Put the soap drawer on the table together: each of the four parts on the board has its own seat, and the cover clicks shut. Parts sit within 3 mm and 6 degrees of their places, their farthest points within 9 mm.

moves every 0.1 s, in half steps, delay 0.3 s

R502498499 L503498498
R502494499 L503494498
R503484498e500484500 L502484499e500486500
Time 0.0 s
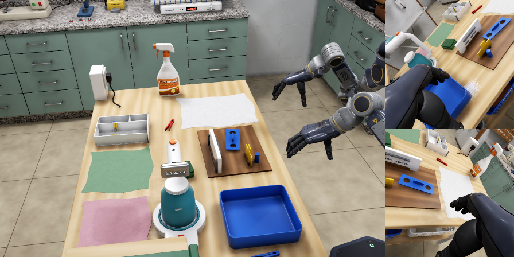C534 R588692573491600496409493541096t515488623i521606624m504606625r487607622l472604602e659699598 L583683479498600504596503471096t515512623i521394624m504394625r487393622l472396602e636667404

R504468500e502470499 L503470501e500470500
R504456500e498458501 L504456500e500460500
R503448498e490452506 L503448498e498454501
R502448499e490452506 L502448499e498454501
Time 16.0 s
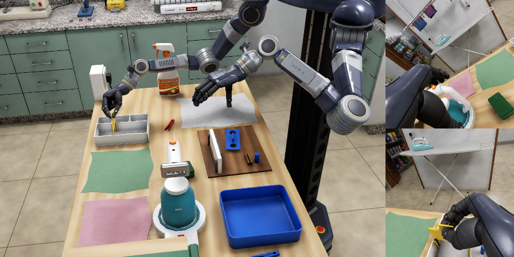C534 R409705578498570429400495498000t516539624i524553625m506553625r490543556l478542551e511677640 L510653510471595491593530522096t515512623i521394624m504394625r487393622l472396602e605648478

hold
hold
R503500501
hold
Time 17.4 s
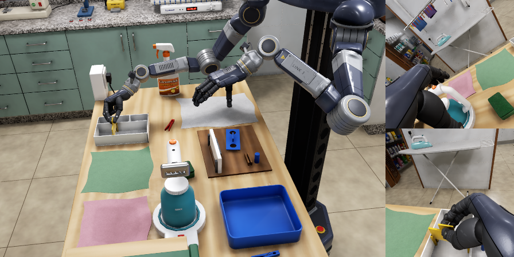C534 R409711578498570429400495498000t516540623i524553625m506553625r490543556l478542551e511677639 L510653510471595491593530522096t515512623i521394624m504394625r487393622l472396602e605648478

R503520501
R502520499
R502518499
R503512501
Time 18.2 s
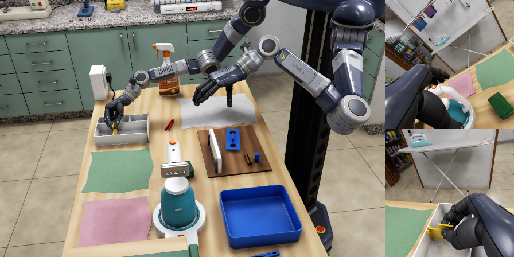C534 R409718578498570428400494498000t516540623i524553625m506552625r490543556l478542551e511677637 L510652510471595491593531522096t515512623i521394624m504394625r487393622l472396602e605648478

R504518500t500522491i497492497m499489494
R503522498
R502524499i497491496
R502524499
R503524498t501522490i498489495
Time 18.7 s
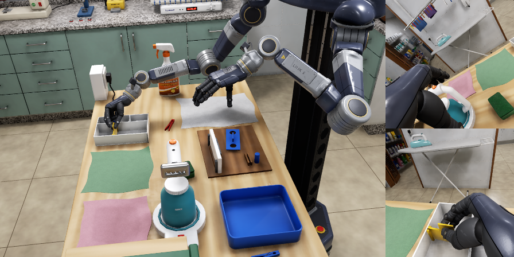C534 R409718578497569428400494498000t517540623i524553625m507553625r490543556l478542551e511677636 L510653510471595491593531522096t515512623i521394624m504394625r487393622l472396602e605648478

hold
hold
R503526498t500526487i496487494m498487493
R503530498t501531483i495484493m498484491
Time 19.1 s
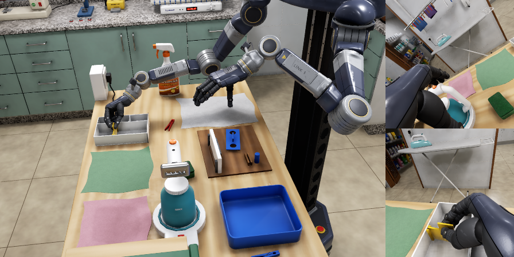C534 R409718578497569428400494498000t518540623i524553625m507552625r490543556l478542551e510677636 L510653510471595491593531522096t515512623i521394624m504394625r487393622l472396602e605648478

R503534498t501532482i495484492
R503538498i497483492
Rt500531483m499483490
hold
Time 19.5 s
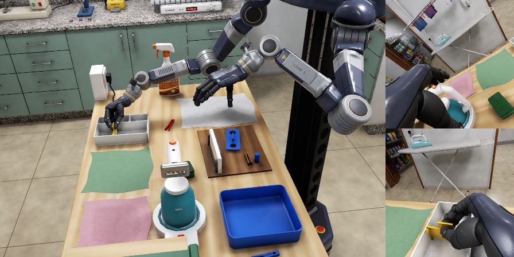C534 R409719578497569428400493498000t520541623i521553625m506553625r490543556l478542551e510677636 L511652510470595491593531522096t515512623i521394624m504394625r487393622l472396602e605648478

hold
hold
R504536495t499536478i495481490m498481488
R504542495t499539475i494479489m498479487
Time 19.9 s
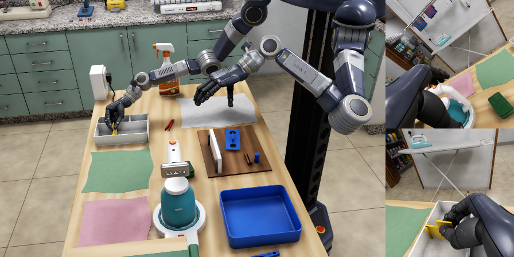C534 R409720578497569428400493498000t523541623i524553625m506553625r490543556l478542551e510677636 L511652510470595491593531522096t515512623i521394624m504394625r487393622l472396602e605648478

R504548495t500540474i495478488m498479486
R504554495
Ri495478488
hold
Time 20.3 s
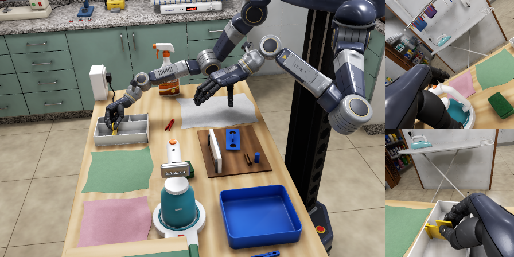C534 R409720578496569428400492498000t523542622i523553625m506552625r490543556l478542551e510677635 L511652510470595491592531522096t515512623i521394624m504394625r487393622l472396602e605648478

hold
R504558495t499541472i494477487m498478485
R505562492
R505566492
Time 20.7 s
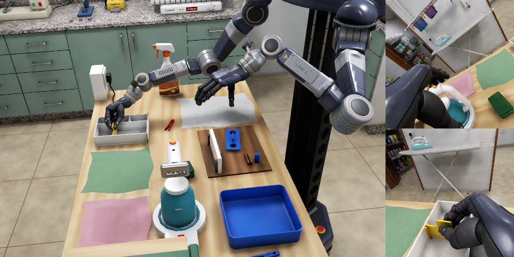C534 R409720579495569428400491498000t524542622i524553625m506552624r490543555l478542551e510677635 L511652511470595491592531522096t515512623i521394624m504394625r487393622l472396602e605648478

R505568492t499542472
hold
R505568492
hold
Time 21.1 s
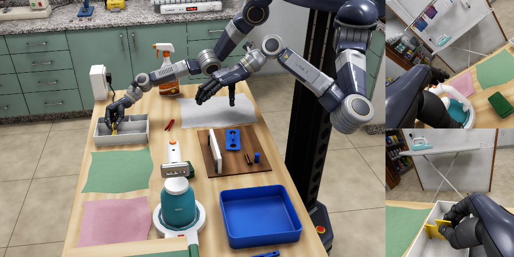C534 R408720579495569428401490498000t525541622i524553625m506552624r490543555l478542551e509677634 L512652511470595491592531522096t515512623i521394624m504394625r487393622l472396602e605648478

hold
R505532497e504502510 L485504498502500492500
R503504501t498533481i495483491m498483490 L485504498503500486500
R500498500t499511496i498493498m499493497 L485502498506500480500
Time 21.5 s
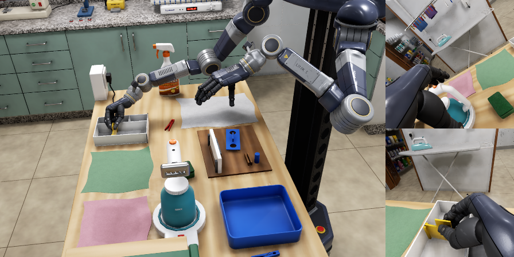C534 R408721579494569428401490498000t526541622i524553625m506552624r490543555l478542551e509677634 L512652511470595491592531522096t515512623i521394624m504394625r487393622l472396602e605648478

R502498499t501499500i500500499m500500499r500500499 L496498500508500474500
R506498501t501497500i500501500m500501499 L503496501508498474500
Rt500497499i500503499m500502499 L504496502506500475500
R506496501t500496500i500503500m500503500 L503498501506500480500
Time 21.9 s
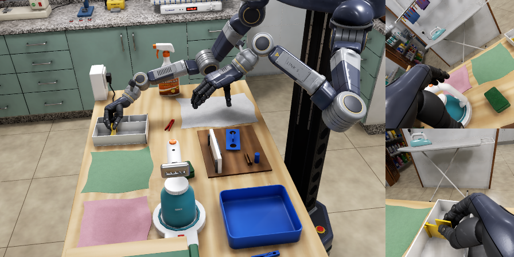C534 R407720578498570429400494497000t525541623i524554625m506553625r490543556l478542551e510677637 L509653510482598495595519523096t515512623i521394624m504394625r487393622l472396602e602645478

R503494501t495493501i500507500m500508500r500497503l500499504 L500500500505500485500
R503480501t492494502r500498506l500499503
R504464500500496500500t492494501i499506500m500507500r500499504l501498506
R512444497500490500500t494489501i500510501m500511501r500500507l500500503
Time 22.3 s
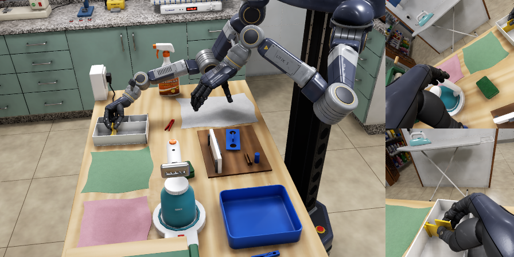C534 R408720579498570429400495498006t526537622i524557625m506556625r490543555l478542551e510677637 L509653510499600500597501524096t515512623i521394624m504394625r487393622l472396602e594638478

R521428492498484501500i500509500l500500503
R546432483500476500500l500500502
R573446474500468500500t499497500r500500502
R590462468500466500500e521512515
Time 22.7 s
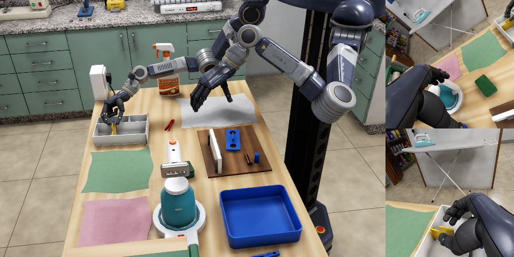C534 R410711578501570429400495493027t517526624i524568626m506568625r490540563l478540556e510677639 L509653510501600500597499524096t515512623i521394624m504394625r487393622l472396602e593637478

R596474464500464500500l501500501e525514513
R599484462500464500500e524514504
R599490462499464498500e523514500
R599494462497464499500l500499501e522514498
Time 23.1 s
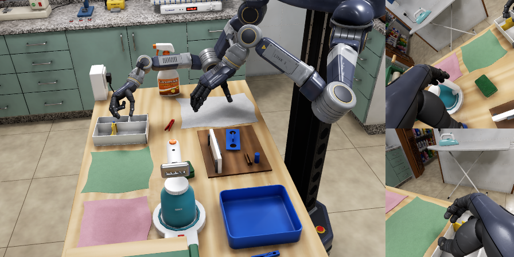C534 R426701573517570431405495471035t516522624i524572625m506572626r490540566l478540558e514678642 L509653510501600500597499524096t515512623i521394624m504394625r487393622l472396602e593638478

R599494462498464501500
R600494464500464500500
R600494464499464498500
R599494462499464498500
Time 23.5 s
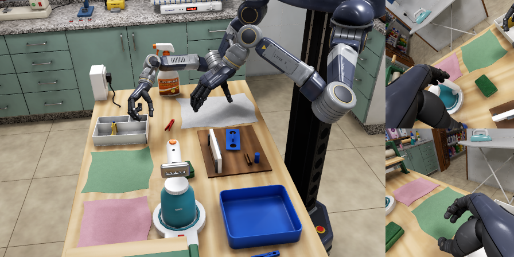C534 R450698564537570439417494444035t515522624i524572625m506572626r490540566l479539559e521683643 L509653510501600500597499524096t515512623i521394624m504394625r487393622l472396602e593638478

R599494462500464500500
R599496462501464502500e507504496
R599496462503466505500
R593498464506468510500
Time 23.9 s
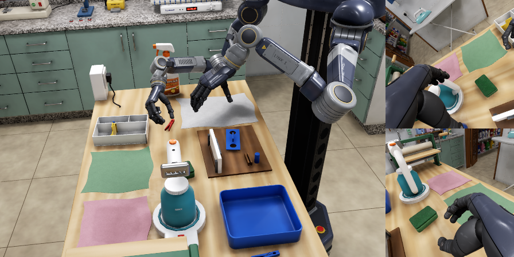C534 R472697556552570451435494424035t515522624i524572625m506572626r490540566l479539560e525685641 L509653510501600500597499524096t515512623i521394624m504394625r487393622l472396602e593638478

R588500467508468516500
R582502468508470521500
R580502469509472523500
R579500472508474524500
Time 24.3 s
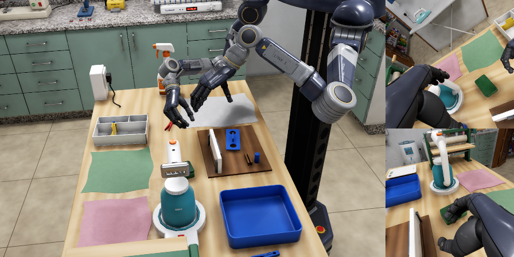C534 R490697550557575466454494411035t515522624i524572625m506572626r490540566l479539560e527686640 L509653510501600500597499524096t515512623i521394624m504394625r487393622l472396602e593638478

R579500472506474525500e493498493
R581502471506472525500
R579502472503472524500
R582502473501474525500
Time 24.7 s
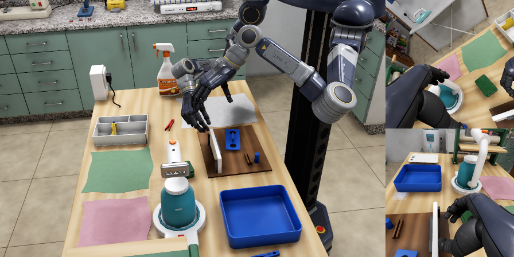C534 R509698543547587484477494403035t515522624i524572625m506572626r490540566l479539560e527687637 L509653510501600500597499524096t515512623i521394624m504394625r487393622l472396602e593638478

R582502473501474525500
R582502473500472523500
R582504473499472524500
R580504474497474525500e477490470
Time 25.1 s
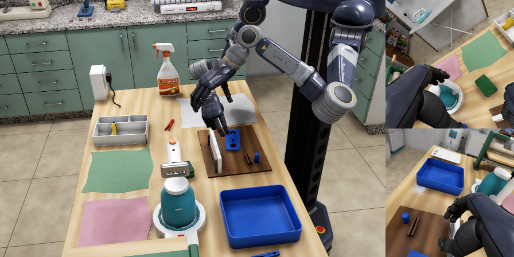C534 R526699537532595494499494400035t515522624i524572625m506572626r490540566l479539560e526687633 L509653510501600500597499524096t515512623i521394624m504394625r487393622l472396602e593638478

R580506474496474524500e475488466
R578508478495474522500
R570512480495476522500
R548516487496482517500
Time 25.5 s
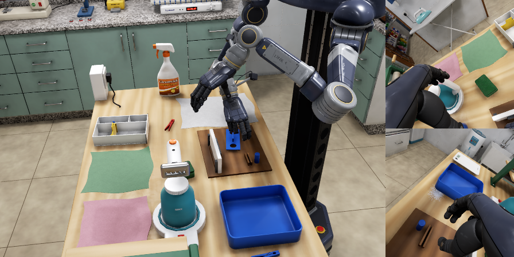C534 R541700531516599497518494402035t515522624i524572625m506572626r490540566l479539560e522685628 L509653510501600500597499524096t515512623i521394624m504394625r487393622l472396602e593638478

R526516493496490509500
R511510498498496504500
R504504502498498501500
hold
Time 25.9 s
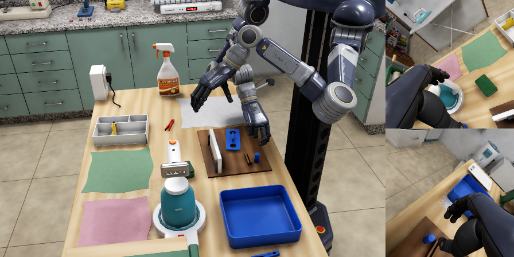C534 R553704527502600496535495406035t515522624i524572625m506572626r490540566l479539560e520684621 L510653510501600500597499524096t515512623i521394624m504394625r487393622l472396602e593638478

hold
hold
hold
R499500503 L502498503
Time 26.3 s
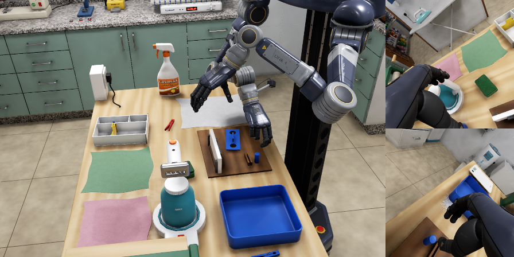C534 R554704527502600495536495407035t515522624i524572625m506572626r490540566l479539560e520684621 L509653510501600500597499524096t515512623i521394624m504394625r487393622l472396602e593638478

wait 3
R494518506
R490538511497498499500
R492550510496496498500
R495552508496494498500
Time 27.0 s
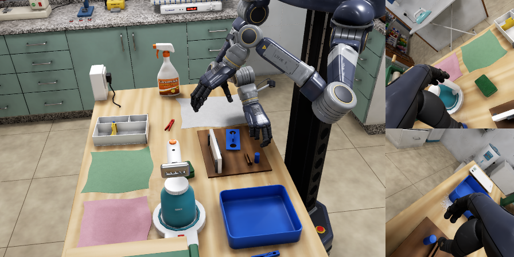C534 R553704527502600495536495407035t515522624i524572625m506572626r490540566l479539560e520684622 L510653510501600500597499524096t515512623i521394624m504394625r487393622l472396602e593638478

R499546506497496499500e516508523
R499538503
R501528502
R501520502
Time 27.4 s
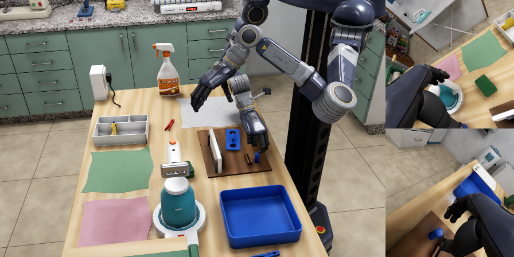C534 R552714529503600493538492408035t515522624i524572625m506572626r490540566l479539560e526687628 L510653510501600500597499524096t515512623i521394624m504394625r487393622l472396602e593638478

R501512502
hold
hold
hold
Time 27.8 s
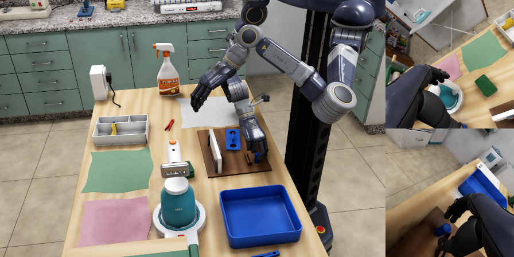C534 R551721529503600493539492408035t515522624i524572625m506572626r490540566l479539560e529688631 L509653510501600500597499524096t515512623i521394624m504394625r487393622l472396602e593638478

Rt500505500i500496500m500494499
hold
Rt500505500i500496500m500494500
Rt499504500i500496500m500496500
Rt499504500i500496500m500496500
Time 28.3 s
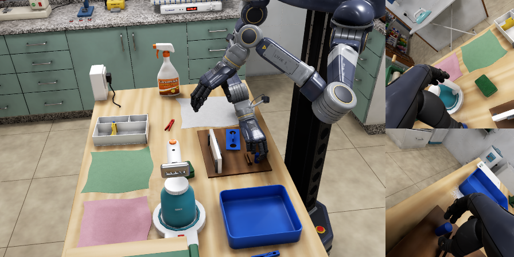C534 R551722529503600493539492408028t516525624i524569625m506568625r490540566l479539560e529688631 L509653510501600500597499524096t515512623i521394624m504394625r487393622l472396602e593638478

Rt500504500i500496500m500495500
Rt500504500i500496500m500495500
Rt500504500i500496500m500495500
Rt500504500i500496500m500495500
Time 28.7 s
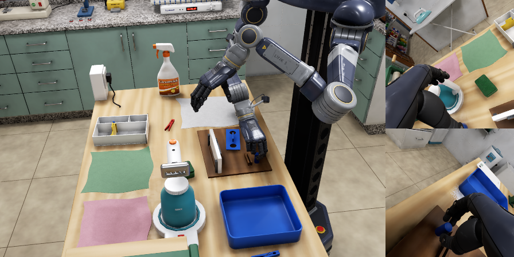C534 R551722529503600493539492408020t515529624i524565625m506563625r490540566l479539560e529688631 L510653510501600500597499524096t515512623i521394624m504394625r487393622l472396602e593638478

Rt500499500i500496500m499500500
Rt500502499i499500500m500499499
Rt501510497i499497499m500496498r500500499l500500499
Rt502518495i498495498m500492497r500500497l501500497
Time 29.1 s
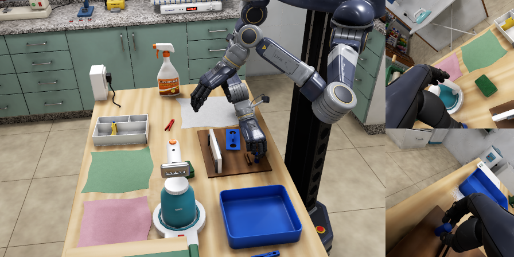C534 R551722529503600493539492408013t515532625i524561625m507559626r490540566l479539560e529688631 L510653510501600500597499524096t515512623i521394624m504394625r487393622l472396602e593638478

Rt501515496i499494498
Ri499493498r500500497l501501497
Rr500500497l501500497
Rr500500497l500500498
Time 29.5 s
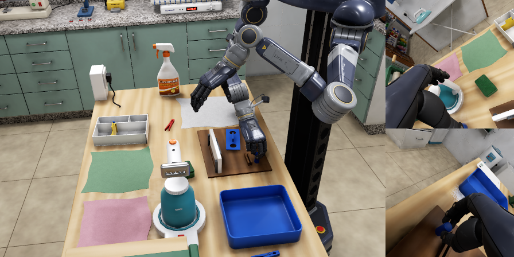C534 R551722529503600493539492408010t516534624i524560625m506558625r490540564l479539558e529688631 L509653510501600500597499524096t515512623i521394624m504394625r487393622l472396602e593638478

Rr500500497l500500498
hold
R502492503r500501497l500501498
R502478503
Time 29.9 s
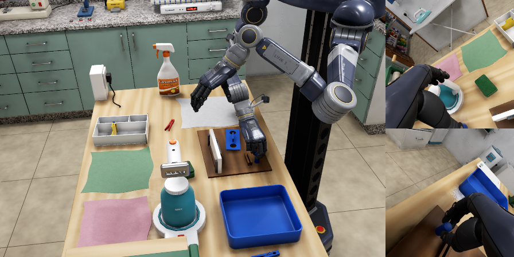C534 R551722529503600493539492408010t515534624i524560625m506558625r490540560l479539554e529688631 L510653510501600500597499524096t515512623i521394624m504394625r487393622l472396602e593638478

R498462504
R491444505r499501499l500501499
R477432512500504500500
R452426525500510500500
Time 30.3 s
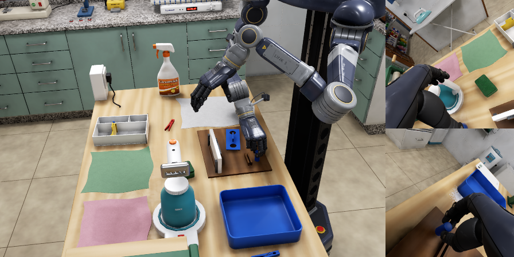C534 R551717529503600493539492408010t515534624i524560625m506558625r491541557l479540552e527688630 L510653510501600500597499524096t515512623i521394624m504394625r487393622l472396602e593638478

R428436535500520500500r500501499l500501499
R413454542499530498500t501515495i498493497m499492496e499496536
R408472545500536500500t501517494i498492497m499491496r500501499
R405486547500538500500t501519493i498491496
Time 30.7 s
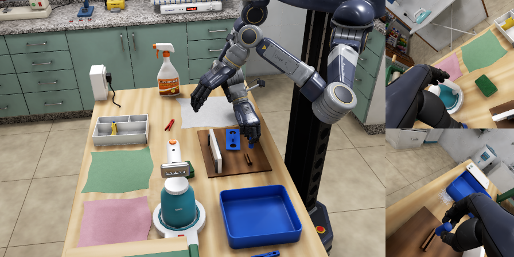C534 R543704532503600492534492406010t515534624i524560625m506558625r490542557l478541552e523686630 L510653510501600500597499524096t515512623i521394624m504394625r487393622l472396602e593638478

R405494547500538500500i499491497m500491496
R405498547501538502500r500501500
R404500545503538501500
R404500545503538501500
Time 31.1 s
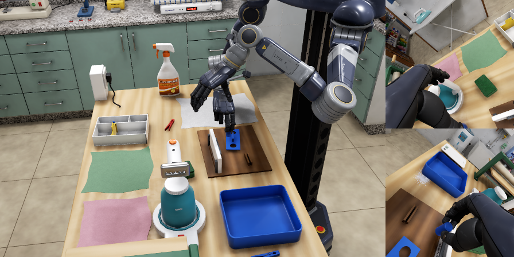C534 R520699543501600491503491400009t515535624i524560625m506557625r490543556l478542551e529687640 L509653510501600500597499524096t515512623i521394624m504394625r487393622l472396602e593638478

R402500547501538502500e501496516
R402500547500538500500e496494517
R404498545500538500500e491492512
R404498545501540502500e485492509
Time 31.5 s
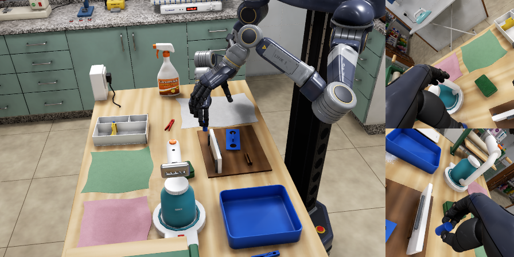C534 R498699553498600492475492404009t515535624i524560625m506558625r490543556l478542551e532687644 L509653510501600500597499524096t515512623i521394624m504394625r487393622l472396602e593638478

R404500545501540502500e479490508
R404498545501538502500e475488509
R404498545499538503500e471486506
R405498544498538501500
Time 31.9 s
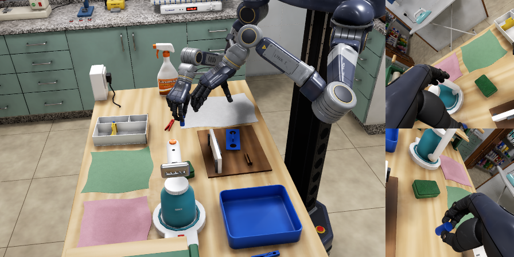C534 R479699562496600493450492413009t515535624i524560625m506558625r490543556l478542551e530686646 L509653510501600500597499524096t515512623i521394624m504394625r487393622l472396602e593638478

R405498544500538500500
R404498545501538502500
R404500545501540502500
R405498544501540502500e456474497
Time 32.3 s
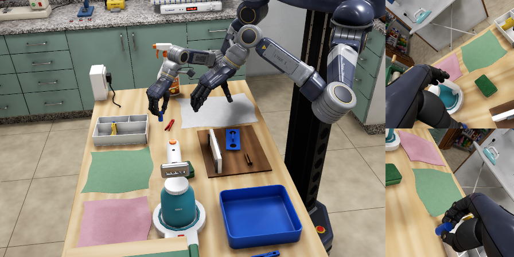C534 R457699572495600494428492431009t515535624i524560625m506558625r490543556l478542551e525683648 L509653510501600500597499524096t515512623i521394624m504394625r487393622l472396602e593638478

R405498544501538502500e453470496
R404500545499538503500e454470491
R404506543498538501500e455468483
R404510543500538500500e454466479
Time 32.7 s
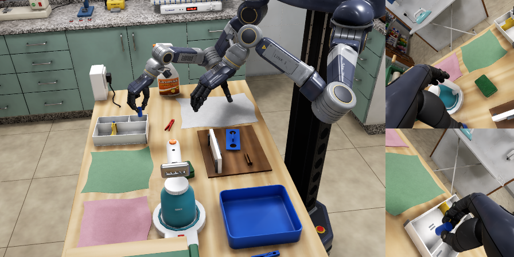C534 R435699582493600497411492455009t515535624i524560625m506558625r490543556l478542551e516678647 L509653510501600500597499524096t515512623i521394624m504394625r487393622l472396602e593638478

R415518541501534502500e460470478
R433528532501526502500e470478478
R458532519501516502500e482488483
R484530508e495498489
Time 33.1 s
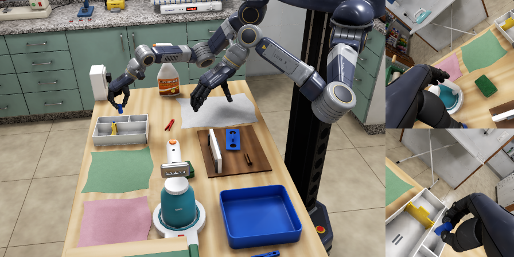C534 R414701591493600498402493482009t515535624i524560625m506558625r490543556l478542551e506671644 L509653511501600500597499524096t515512623i521394624m504394625r487393622l472396602e593638478

R499522503501502502500
hold
hold
hold
